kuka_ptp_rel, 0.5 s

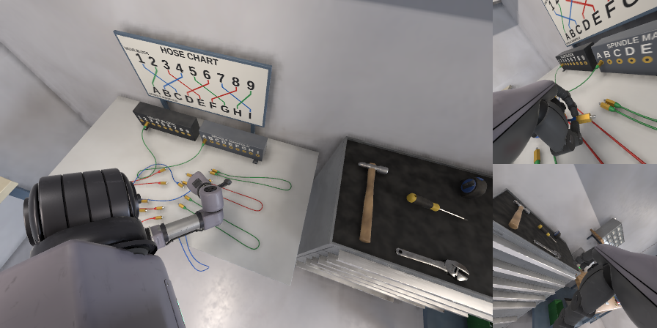R joints -25 15 140 0 -50 0, 406 -311 295, 48 -16 -86, 87 20 44, 96, tips 15 -12 123, 26 105 124, 5 106 125, -16 106 122, -40 102 103. L joints -30 8 101 -39 -85 121, 193 450 58, 8 20 -98, 30 -94 -17, 0, tips 15 -35 108, 22 -54 110, 5 -45 63, -12 -43 56, -28 -40 51. Torso joints 601. Base. Head 62 62. Camera 190 57 896, 22 41 -88, 88 -47 0

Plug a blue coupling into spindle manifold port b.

R: PTP_REL {A1 -0.07, A2 0.14, A3 0.00, A4 -0.03, A5 0.05, A6 0.15}
L: PTP_REL {A1 16.88, A2 11.19, A3 -17.53, A4 20.45, A5 -18.24, A6 23.19}
L: GRIP(0.1)
